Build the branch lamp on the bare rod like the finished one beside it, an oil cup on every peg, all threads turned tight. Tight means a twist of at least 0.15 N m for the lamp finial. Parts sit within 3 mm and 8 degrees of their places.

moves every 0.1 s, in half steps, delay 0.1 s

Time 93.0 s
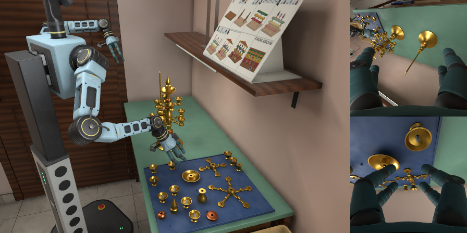C527 R504676486555584504494500600043t519471631i519529631m481528631r481472631e421609433 L411593630541581457492550586112t519566631i519434631m481434631r481566631e315551632

R608492415498532482500
R607494413497532480500
R607498413495532480500
R606504415496532482500
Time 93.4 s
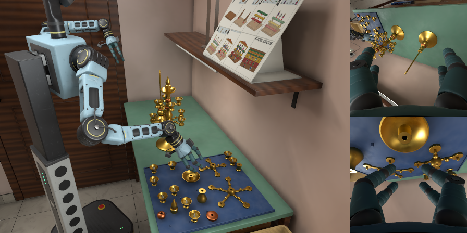C527 R525674469564577491514500599043t519471631i519529631m481528631r481472631e427612436 L411593630541581457492550586112t519566631i519434631m481434631r481566631e315551632

R601510421496528484500
R594516430497524486500
R577522447497518491500
R556522465
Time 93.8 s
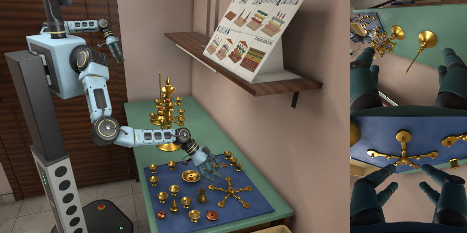C527 R543676455568570479530499595043t519471631i519529631m481528631r481472631e436615442 L411593630541581457492550586112t519566631i519434631m481434631r481566631e315551632

R530516483
R511508494499502498500
hold
R498500501
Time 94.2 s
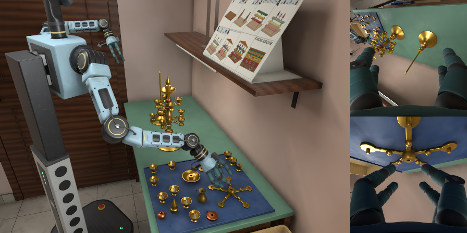C527 R551679450569568475535500594043t519471631i519529631m481528631r481472631e443616446 L411593630541581457492550586112t519566631i519434631m481434631r481566631e315551632

hold
hold
hold
hold
hold
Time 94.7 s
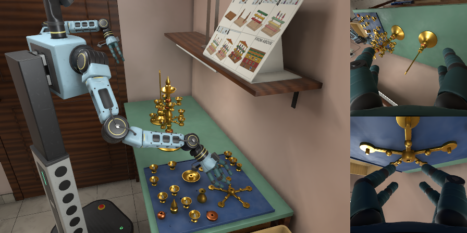C527 R551679450569568474535500594043t519471631i519529631m481528631r481472631e443616447 L411593630541581457492550586112t519566631i519434631m481434631r481566631e315551632

R496500501
hold
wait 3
R507506495
R516514492
